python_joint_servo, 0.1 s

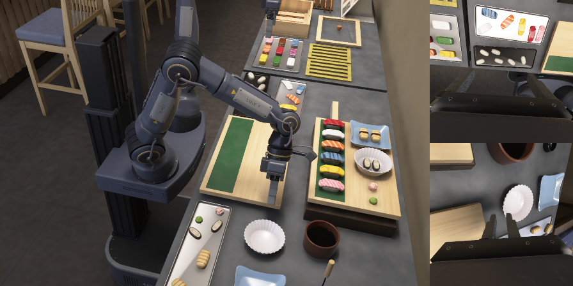R joints -29 29 -27 96 -38 67 24, 473 -286 936, 1 -46 -89, -1 -89 46, 20. L joints 5 -1 -1 76 -20 103 -10, 354 372 1149, 0 0 -100, 0 -100 0, 110. Torso joints 435. Base. Camera 477 -1025 1753, -17 74 -65, 97 25 2
right.servo_j([-0.512, 0.503, -0.472, 1.678, -0.669, 1.168, 0.411])
right.gripper.move(0.020)
left.servo_j([0.079, -0.020, -0.014, 1.319, -0.357, 1.795, -0.181])
left.gripper.move(0.110)
torso.move(0.435)
base.move(0.000, 0.000, 0.000)

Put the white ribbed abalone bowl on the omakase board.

right.servo_j([-0.496, 0.514, -0.483, 1.689, -0.686, 1.151, 0.406])
